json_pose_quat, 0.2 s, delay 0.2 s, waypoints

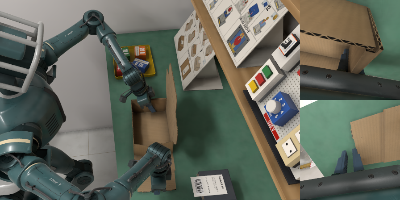R 461 -251 868, -1 0 -100, 9 100 -1, 14. L 511 155 842, 41 -4 -91, 7 100 -1, 10. Base. Camera 344 -842 1946, 11 69 -72, 99 -15 0
{"right": {"position": [0.461, -0.251, 0.868], "rotation": [0.006, -0.045, -0.999, 0.002], "gripper": 0.014}, "left": {"position": [0.511, 0.155, 0.842], "rotation": [0.209, 0.032, 0.977, -0.012], "gripper": 0.010}, "base": [0.000, 0.000, 0.000]}

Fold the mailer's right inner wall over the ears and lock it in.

{"right": {"position": [0.463, -0.250, 0.867], "rotation": [0.007, -0.045, -0.999, 0.003]}, "left": {"position": [0.512, 0.156, 0.831], "rotation": [0.215, 0.030, 0.976, -0.013], "gripper": 0.009}}
